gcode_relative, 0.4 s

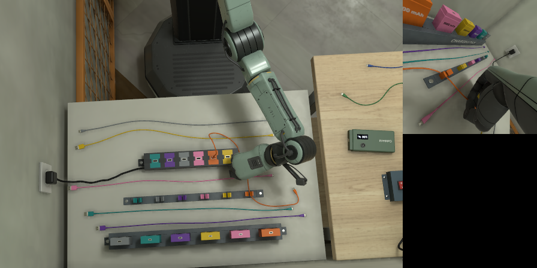R 624 91 873, -24 -8 -97, 33 -95 0, 0, tips 22 47 130, 25 64 131, 8 54 77, -14 51 68. Base. Camera 799 -56 2269, -20 1 -98, 5 100 0

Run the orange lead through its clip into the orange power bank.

G91 G1 X-35.0 Y7.5 Z15.7 A1.2 B-4.1 C6.2 S0.6
M100 (thumb) -0.1 1.8 -1.0
M100 (index) -0.3 -0.8 -1.0
